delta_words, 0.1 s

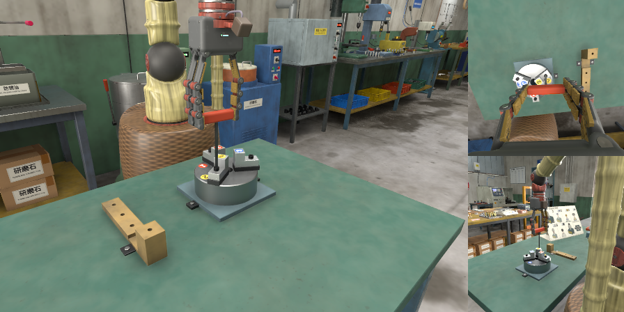R -33 173 585, -1 100 0, -80 -1 -59, 79. Camera 388, 1 41 91, 100 -2 0

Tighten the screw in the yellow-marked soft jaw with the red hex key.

R up 5 near 1 ccw 10 close 9
